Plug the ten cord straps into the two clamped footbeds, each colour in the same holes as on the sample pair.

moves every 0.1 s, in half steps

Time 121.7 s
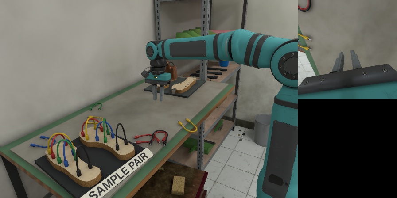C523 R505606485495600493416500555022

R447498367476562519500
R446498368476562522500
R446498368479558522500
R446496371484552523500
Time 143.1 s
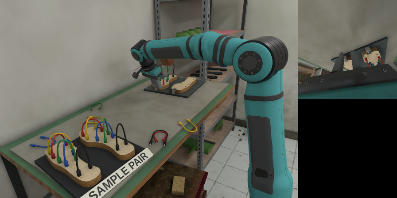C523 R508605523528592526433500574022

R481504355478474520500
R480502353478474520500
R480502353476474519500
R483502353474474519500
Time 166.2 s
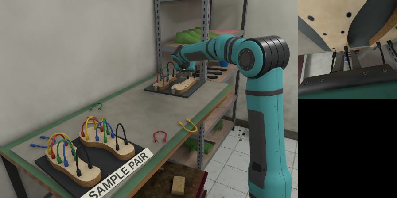C523 R558608582528571565408501539022

R495486487
R495482479503502503500
R495478470503504506500
R499480466506508511500
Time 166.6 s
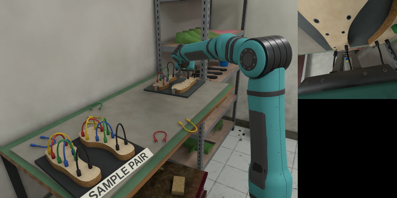C523 R558605580528571565408499540022

R504484467507514518500
R511492471512518522500
R516496477513520524500
R525500482516520524500
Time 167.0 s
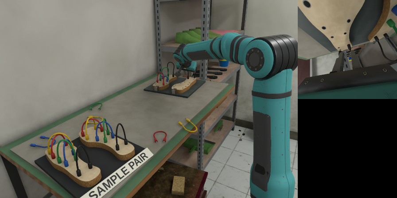C523 R559604575525570567413485548022

R535504492516520524500
R541508503515518519500
R544512515512514514500
R536516520509508508500
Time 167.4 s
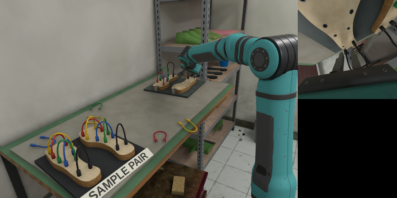C523 R565606575525567570422471555022

R526516522
R515512517
R507506510
hold
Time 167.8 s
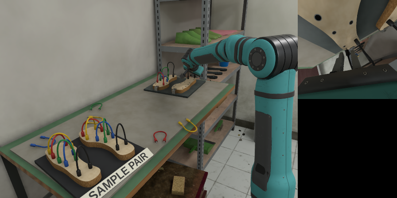C523 R569608579525566571423468556022

hold
R500498497
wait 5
R501496499501500501478
hold
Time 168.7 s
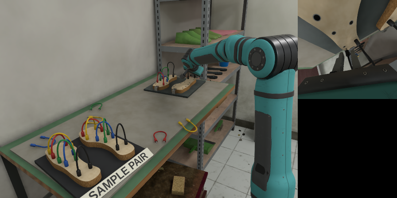C523 R569609579525566571423468556020

hold
hold
R500496497499500499500
R498492496497500497500
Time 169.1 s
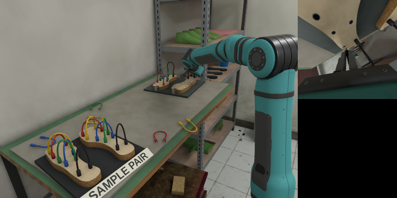C523 R569609579524566571423468556009

R497490494493500493500
R494488492487500488500
R493490490481500482500
R491492489480500478500
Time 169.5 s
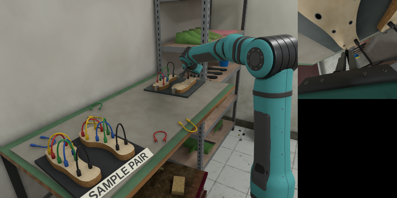C523 R568607578529569567421477557010

R493492487478500476500
R493492487478500476500
R493492490483500481500
R494494492488500486500
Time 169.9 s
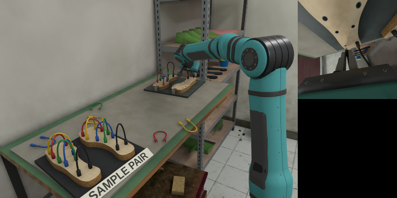C523 R566607577538572558419495559010

hold
R500494494498500496500
hold
hold
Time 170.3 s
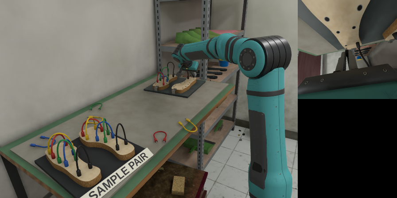C523 R566606576541572556419500559010

hold
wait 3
R500502497
R501508499
R501510499
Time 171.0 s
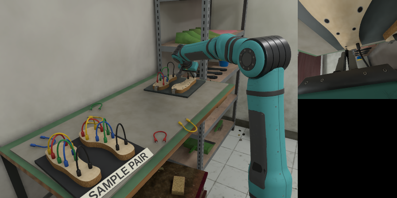C523 R566608576541572556419500559010

R501512499
R501514499499500501500
R501520499496500502500
R503526500494500503500
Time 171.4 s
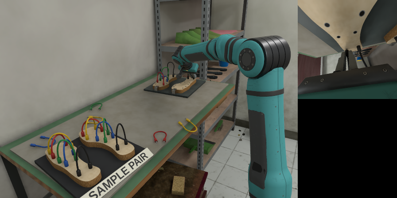C523 R566610576540573556419500559010

R504530504494500503500
R504528504494500503500
R504524504
R504524504
R504522504
R503514503499500501500
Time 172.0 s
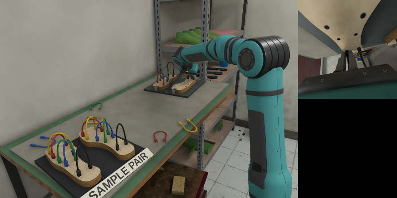C523 R566611577540574555419500559010

R501504499501500499500
hold
R501502499
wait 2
R501498499
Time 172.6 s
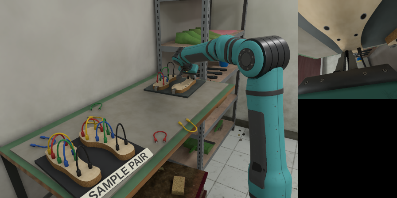C523 R566611577540573555419500559010

R500496497
R500494497
hold
hold
R500494497501500499512
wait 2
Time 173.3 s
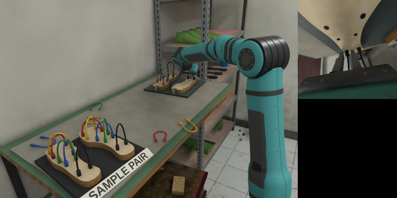C523 R566611577541573555419500559022

hold
R498494493
R494484486
R482470472
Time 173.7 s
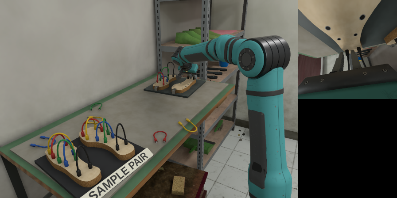C523 R565610575541573555419500559022

R469456454
R452450435500502503500
R433452414497504503500
R411462402493508507500
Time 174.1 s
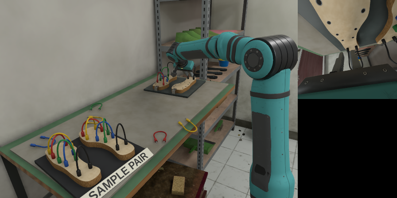C523 R556602564541573554420500560022

R394472396489514509500
R382482395485518513500
R375488394483522515500
R372490394482522516500
